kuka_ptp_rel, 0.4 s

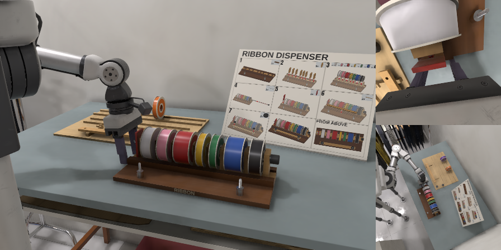R joints -74 95 104 139 95 71 18, 551 9 25, 1 -11 -99, -99 -14 0, 52. Torso joints 608. Base. Camera -62 -500 383, 83 45 -33, 47 -88 -2

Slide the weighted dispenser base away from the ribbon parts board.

PTP_REL {A1 6.00, A2 -0.68, A3 -0.44, A4 -0.41, A5 0.81, A6 0.57, A7 -5.87}
SET_base({forward 0.0, left -0.1, turn_left -0.05})
